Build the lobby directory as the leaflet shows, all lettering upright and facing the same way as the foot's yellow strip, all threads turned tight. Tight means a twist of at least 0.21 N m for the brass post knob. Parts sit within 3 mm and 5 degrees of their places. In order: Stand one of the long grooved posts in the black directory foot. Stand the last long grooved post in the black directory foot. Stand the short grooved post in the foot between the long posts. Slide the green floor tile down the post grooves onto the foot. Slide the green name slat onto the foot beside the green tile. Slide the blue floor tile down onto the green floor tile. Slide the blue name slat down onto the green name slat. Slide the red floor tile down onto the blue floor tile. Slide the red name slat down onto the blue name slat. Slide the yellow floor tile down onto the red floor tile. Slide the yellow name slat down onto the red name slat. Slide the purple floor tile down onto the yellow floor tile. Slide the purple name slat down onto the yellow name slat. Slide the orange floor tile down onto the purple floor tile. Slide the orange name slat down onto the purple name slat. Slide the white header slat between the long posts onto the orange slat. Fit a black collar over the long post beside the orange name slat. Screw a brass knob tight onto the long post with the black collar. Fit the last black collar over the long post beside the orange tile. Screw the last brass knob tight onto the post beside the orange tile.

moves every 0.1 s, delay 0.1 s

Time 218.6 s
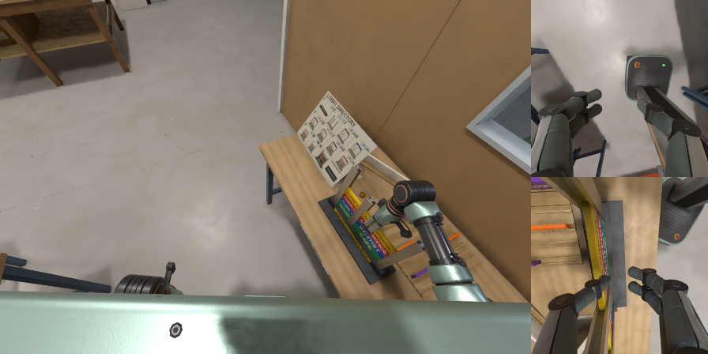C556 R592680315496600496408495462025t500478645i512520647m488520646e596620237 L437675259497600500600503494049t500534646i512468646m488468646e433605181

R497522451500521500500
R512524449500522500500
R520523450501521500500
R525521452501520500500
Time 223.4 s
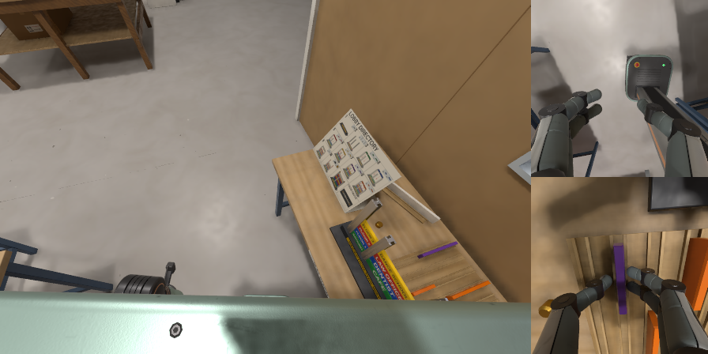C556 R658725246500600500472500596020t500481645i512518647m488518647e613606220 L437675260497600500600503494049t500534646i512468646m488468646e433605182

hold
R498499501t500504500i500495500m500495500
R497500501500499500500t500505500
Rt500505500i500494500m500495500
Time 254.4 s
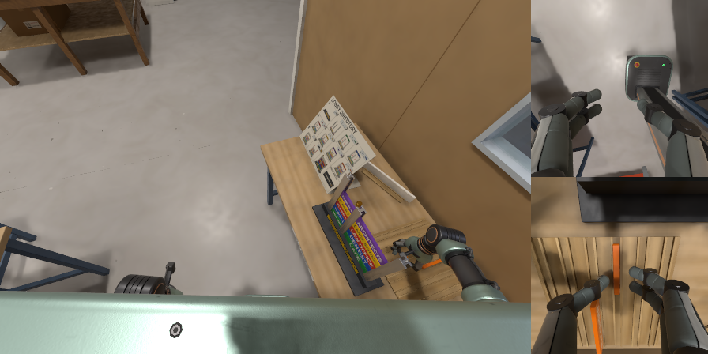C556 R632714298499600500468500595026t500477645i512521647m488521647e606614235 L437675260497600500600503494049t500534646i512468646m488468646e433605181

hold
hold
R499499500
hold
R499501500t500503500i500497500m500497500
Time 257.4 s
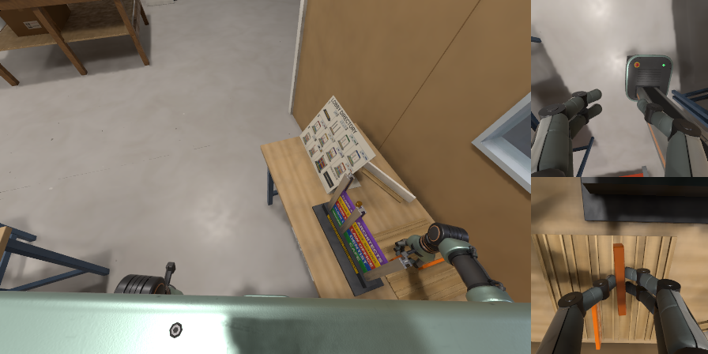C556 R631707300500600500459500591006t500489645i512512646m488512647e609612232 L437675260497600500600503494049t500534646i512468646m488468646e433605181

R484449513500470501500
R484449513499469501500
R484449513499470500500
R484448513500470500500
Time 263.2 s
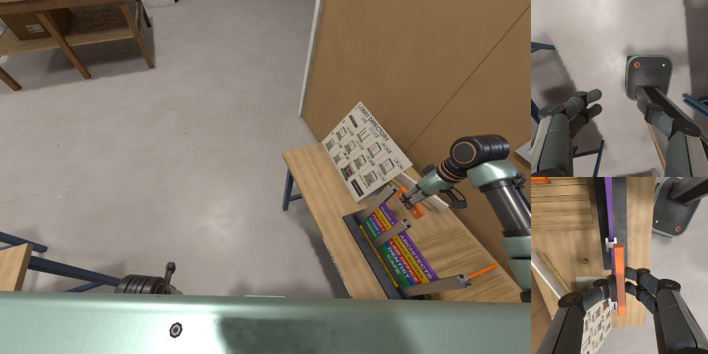C556 R613645326496600499405496468006t500489645i512512646m488512646e619601248 L437675260497600500600503494049t500534646i512468646m488468646e433605181

R500503502
R499503498
R499504498
R499506499
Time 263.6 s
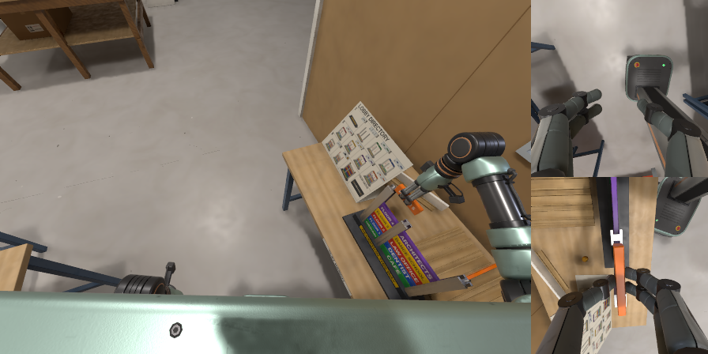C556 R615648328495600498405495468006t500489645i512512646m488512646e617603251 L437675259497600500600503494049t500534646i512468646m488468646e433605181

R499507499
R499504499
hold
R499499499
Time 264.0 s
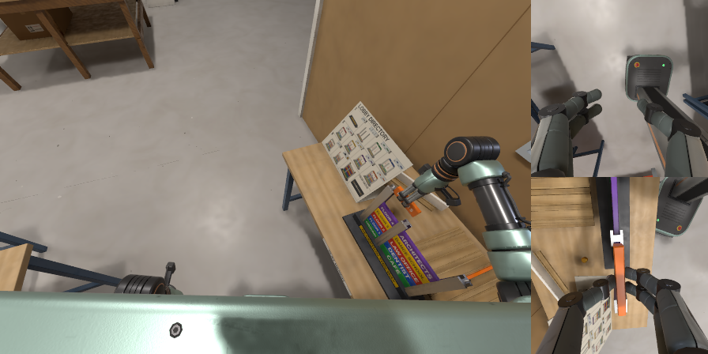C556 R615650328495600498405495468006t500489645i512512646m488512646e616604251 L437675259497600500600503494049t500534646i512468646m488468646e433605181

hold
R499501500
R498511501
R498521502
R499522501
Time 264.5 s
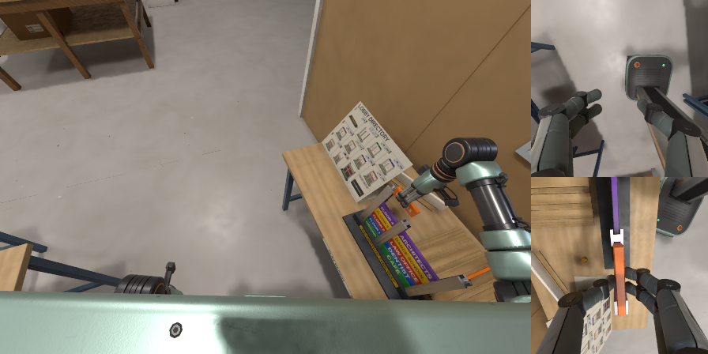C556 R614653329495600498405495468006t500489645i512512646m488512646e614605251 L437675260497600500600503494049t500534646i512468646m488468646e433605181

R499519500
R499514500
R499510499
R499505499
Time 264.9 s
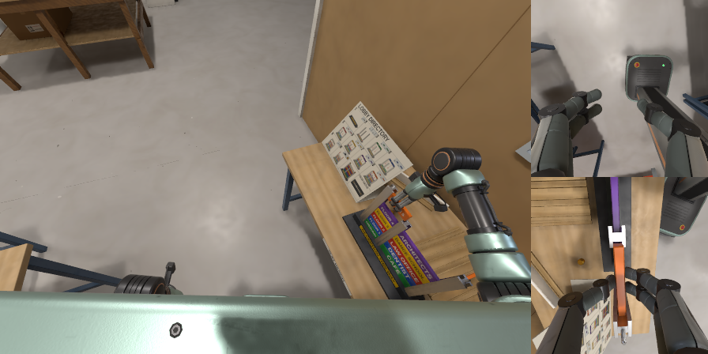C556 R614661329495600498405495468006t500489645i512512646m488512646e610609251 L437675259497600500600503494049t500534646i512468646m488468646e433605181

hold
hold
hold
R500507499
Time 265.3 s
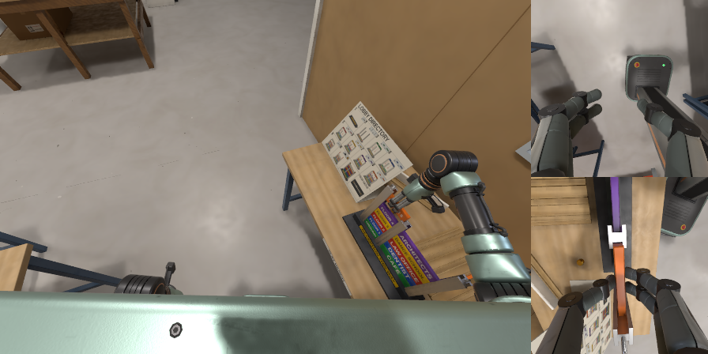C556 R614664329495600498405495468006t500489645i512512646m488512646e610610251 L437675260497600500600503494049t500534646i512468646m488468646e433605181

R500515498
R499515498t500522488
R499510499
R499505499
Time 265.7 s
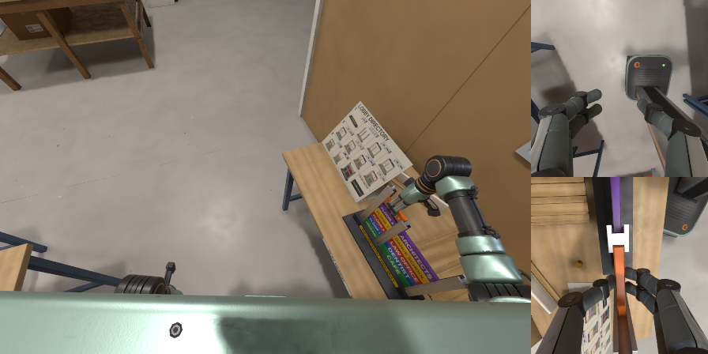C556 R615669329495600498405495468006t500489645i512512646m488512646e608611251 L437675260497600500600503494049t500534646i512468646m488468646e433605181

hold
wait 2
Rt500512495i500490496m500490496
R499498500t500501500i500499500m500499500
R499497500t500498500i500501500m500501500
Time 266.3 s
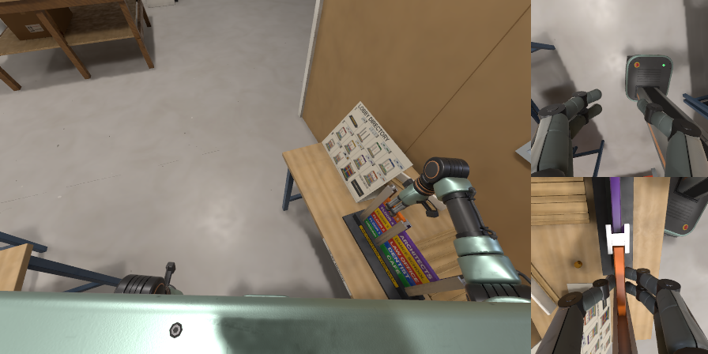C556 R615670329495600498405495468006t500489645i512512646m488512646e607612251 L437675260497600500600503494049t500534646i512468646m488468646e433605181

R499495499t500498500i500503500m500503500
R498484498t500497499i500504499m500504499
R494474497t500492500i500508500m500508500
R477479492t500492500
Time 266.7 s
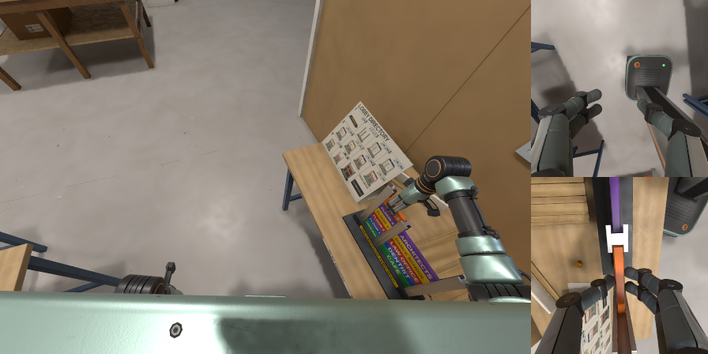C556 R614667329495600498405495468012t500485646i512515646m488515646e609611251 L437675259497600500600503494049t500534646i512468646m488468646e433605181

R460489486
R458495485
R465496488
R480498493
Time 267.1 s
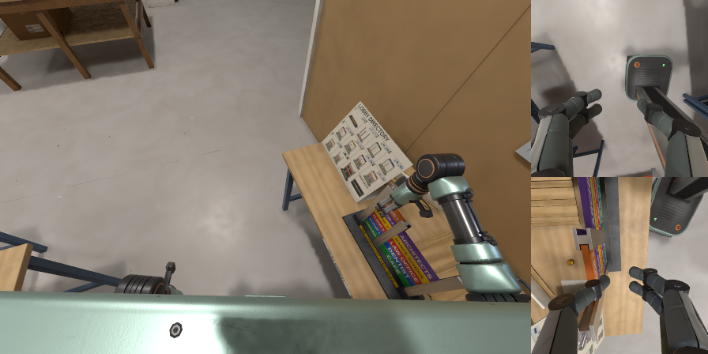C556 R601661324496600499405496468026t500478646i512521646m488521647e606614247 L437675260497600500600503494049t500534646i512468646m488468646e433605181

R494499498
hold
hold
hold
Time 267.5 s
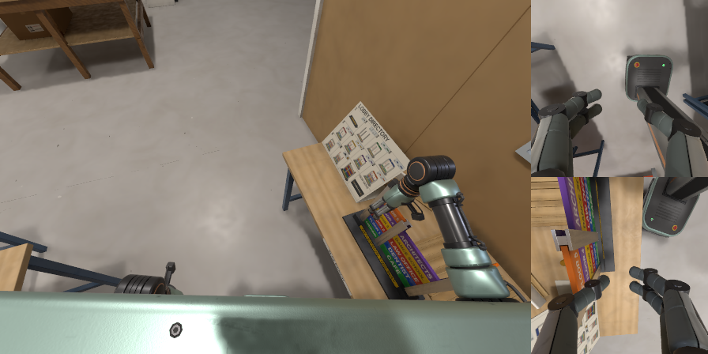C556 R596661323496600498405495468026t500478646i512521646m488521647e604616246 L437675260497600500600503494049t500534646i512468646m488468646e433605181

hold
B502498497
B509493486
R500500500 B519484472
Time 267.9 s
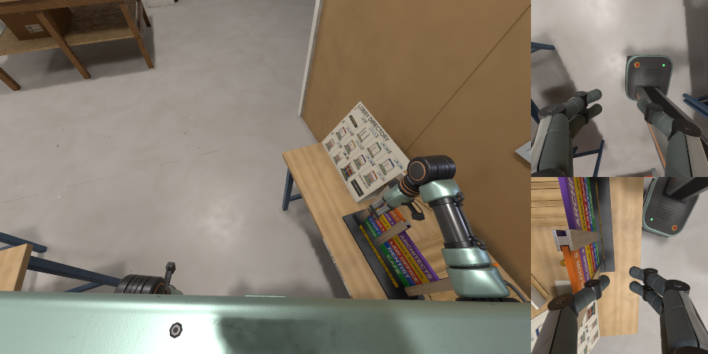C556 R596661323495600498405495468026t500478646i512521646m488521647e604616246 L437675260497600500600503494049t500534646i512468646m488468646e433605181

B529476458
B536469447
B542463437
B546459430
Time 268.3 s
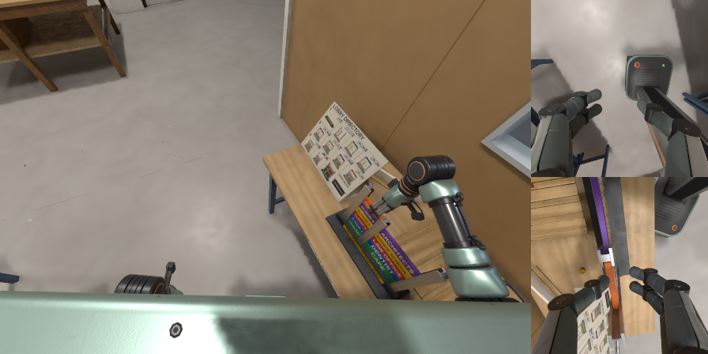C556 R597660324496600499405496468026t500478646i512521646m488521647e607616248 L438675260497600500600503494049t500534646i512468646m488468646e436605187

B547458428
B546458429
B543461433
B538466440
